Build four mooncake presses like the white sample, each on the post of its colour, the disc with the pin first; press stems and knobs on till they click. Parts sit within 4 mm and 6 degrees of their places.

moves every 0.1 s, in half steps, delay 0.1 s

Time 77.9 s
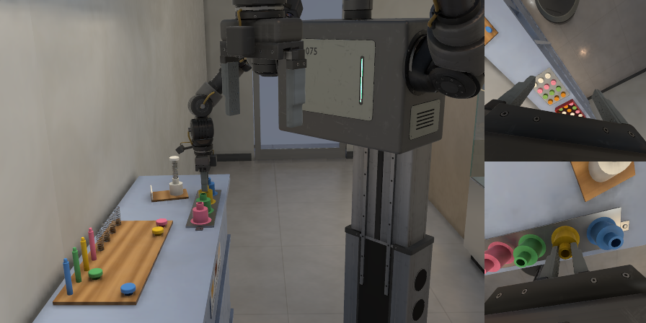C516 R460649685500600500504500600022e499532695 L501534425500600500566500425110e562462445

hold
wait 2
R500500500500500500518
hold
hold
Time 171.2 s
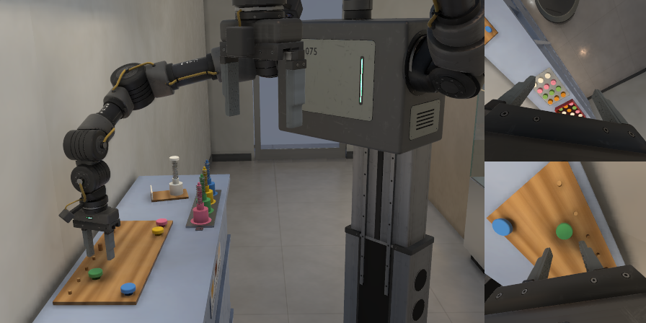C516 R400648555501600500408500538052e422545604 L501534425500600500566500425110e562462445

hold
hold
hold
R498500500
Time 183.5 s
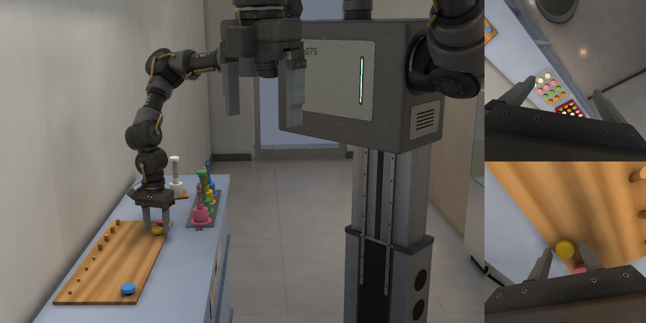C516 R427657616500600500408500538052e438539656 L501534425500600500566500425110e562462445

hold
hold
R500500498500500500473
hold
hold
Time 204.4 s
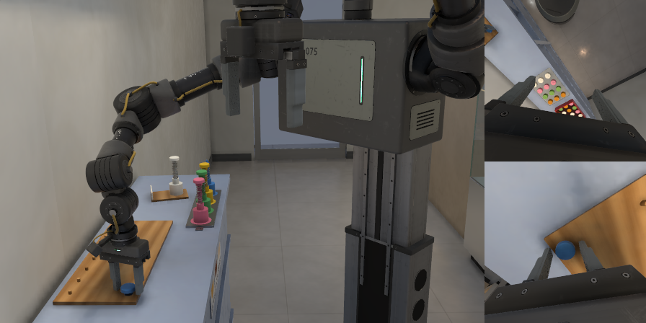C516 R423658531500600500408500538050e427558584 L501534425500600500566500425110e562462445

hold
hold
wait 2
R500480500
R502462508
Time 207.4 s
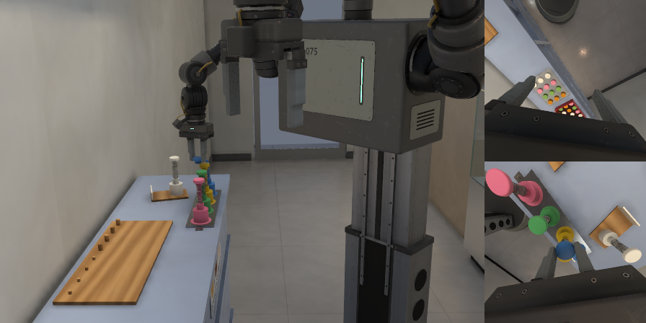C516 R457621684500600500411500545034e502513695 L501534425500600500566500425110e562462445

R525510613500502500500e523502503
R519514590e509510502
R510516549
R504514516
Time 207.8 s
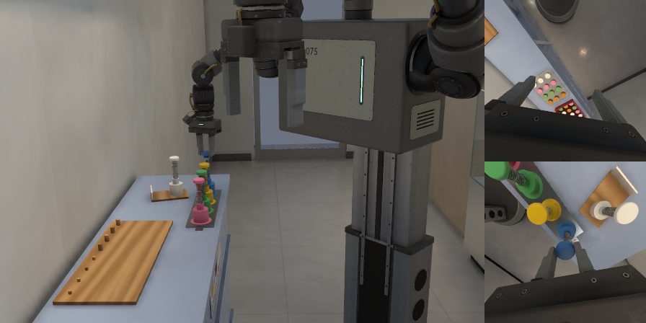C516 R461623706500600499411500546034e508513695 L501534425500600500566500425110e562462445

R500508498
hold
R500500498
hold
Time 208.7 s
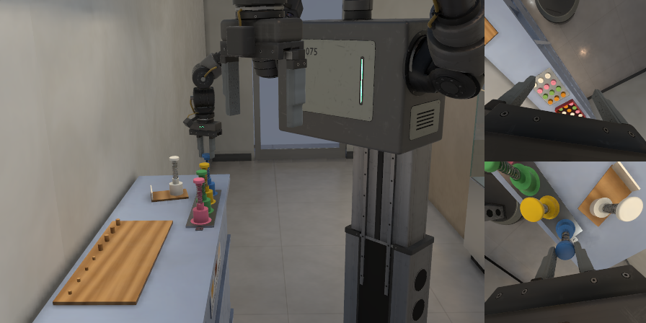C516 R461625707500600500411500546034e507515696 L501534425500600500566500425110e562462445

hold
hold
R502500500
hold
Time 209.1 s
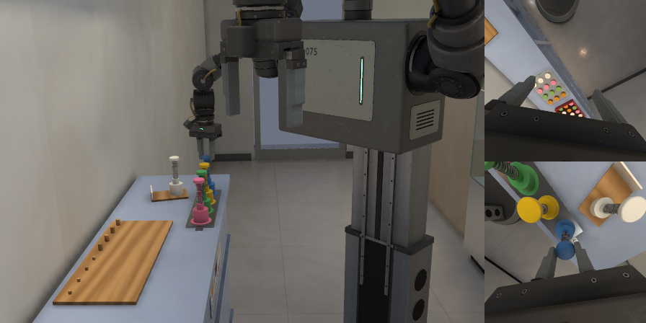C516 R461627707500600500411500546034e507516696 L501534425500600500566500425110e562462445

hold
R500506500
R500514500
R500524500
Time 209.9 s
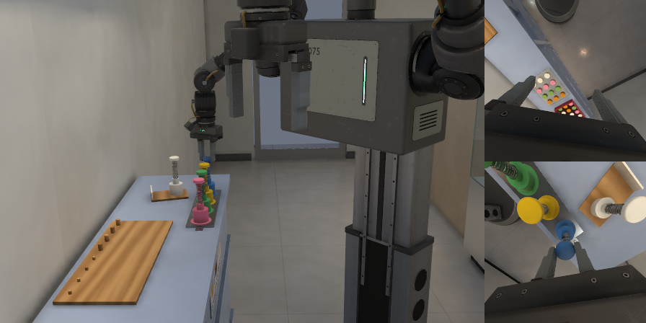C516 R462628706499600501411498546034e506517696 L502535424500600501566501425110e562462445

R497508505
R497498505
R499490502
R500488500
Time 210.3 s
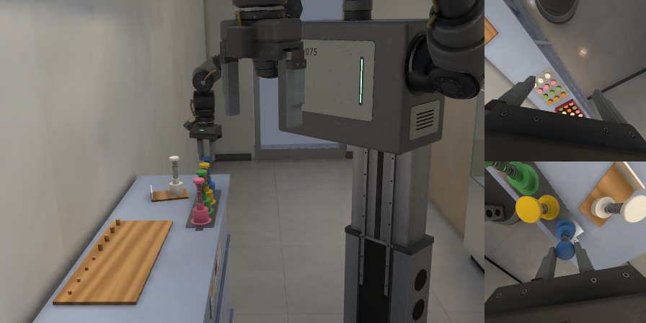C516 R461628707500600499411501546034e506516696 L501534426500600500566500425110e562462445

R501490498
Re504506501
hold
hold
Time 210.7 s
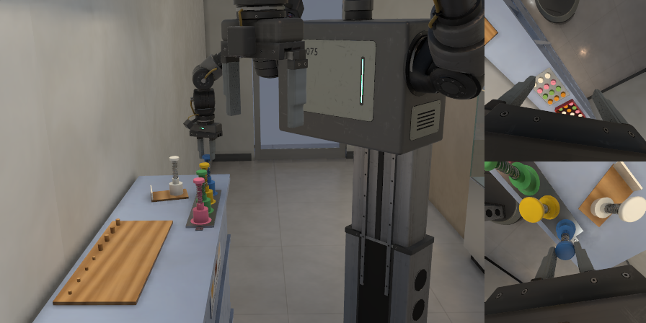C516 R462626706500600500411500546034e507516696 L501534425500600500566500425110e562462445

hold
hold
hold
hold
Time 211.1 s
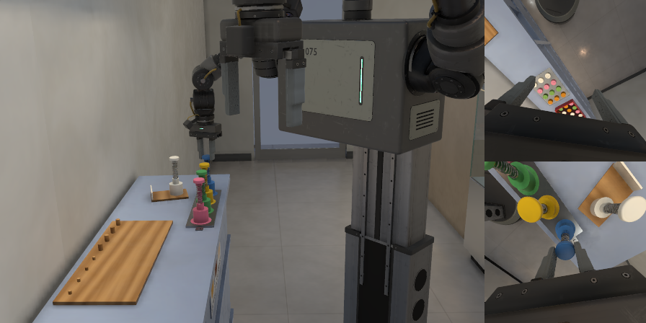C516 R461627707500600500411500546034e507516696 L501534425500600500566500425110e562462445

R502498500
hold
hold
hold
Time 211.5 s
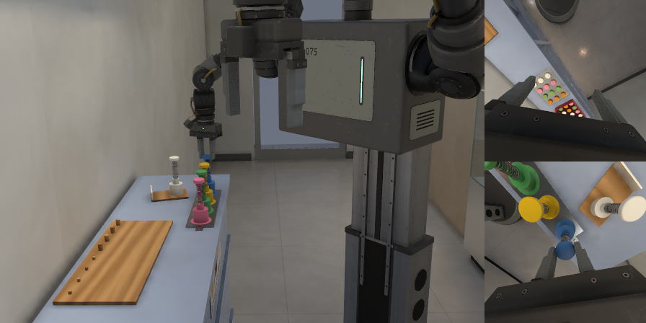C516 R462626707500600500411500546034e507516696 L501534425500600500566500425110e562462445

hold
R500504500
R500508500500500500518
hold
R500502500
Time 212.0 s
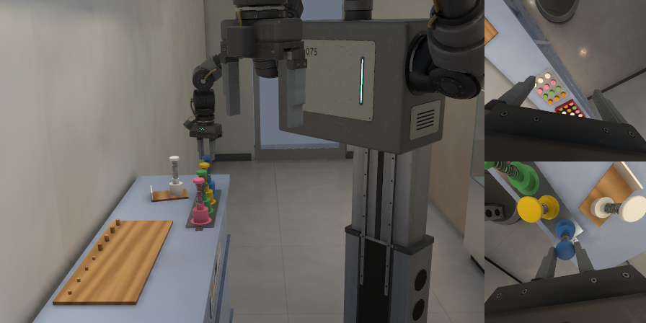C516 R461627707500600500411500546034e507517696 L501534425500600500566500425110e562462445

hold
hold
R502500500
hold
hold
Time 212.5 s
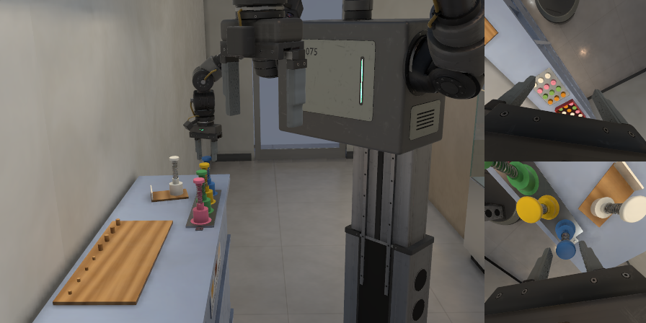C516 R461628707500600500411500546052e507517696 L501534425500600500566500425110e562462445

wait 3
R500500500
hold
hold
R500466500
R502430500500500500540
R512404499500500500540e535436492
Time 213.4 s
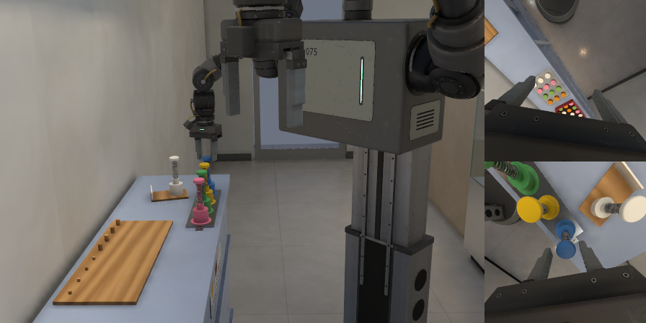C516 R461626707500600500411500546052e507515696 L501534425500600500566500425110e562462445

R524398498500500500540
R539400499500500500540
R545408498500500500534
R543428498
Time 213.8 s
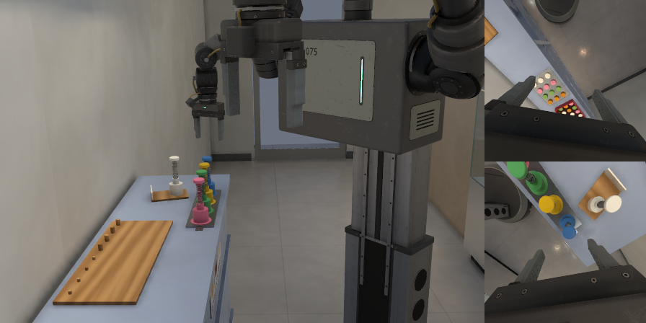C516 R466606707500600500411500546090e515501693 L501534425500600500566500425110e562462445

R533450498
R518476498
R504492501
hold
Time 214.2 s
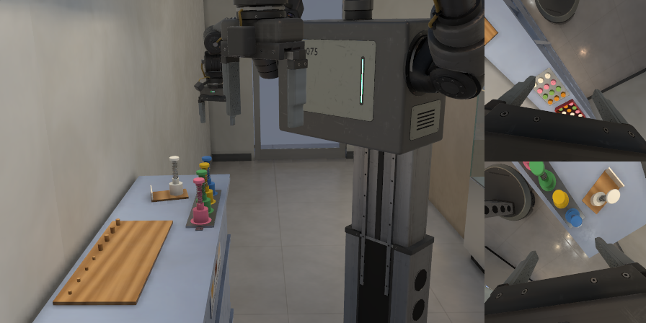C516 R473594706500600500411500546110e523492690 L501534425500600500566500425110e562462445

hold
hold
hold
hold
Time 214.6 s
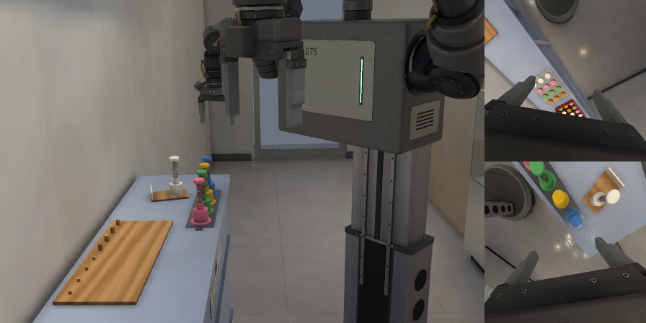C516 R472594706500600500411500546110e523492690 L501534425500600500566500425110e562462445

hold
hold
hold
hold
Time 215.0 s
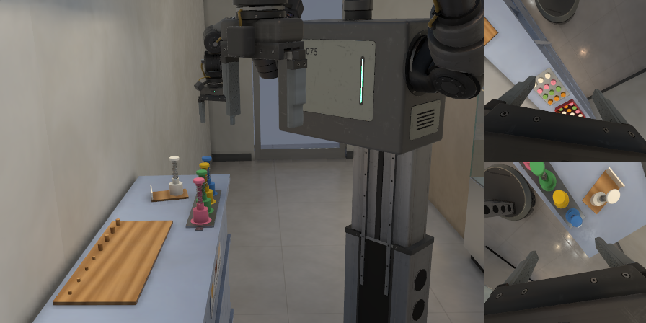C516 R473594706500600500411500546110e523492690 L501534425500600500566500425110e562462445

hold
hold
hold
hold
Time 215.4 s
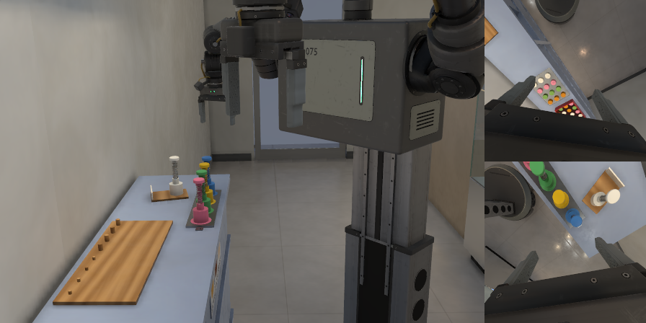C516 R473594706500600500411500546110e523492690 L501534425500600500566500425110e562462445

done
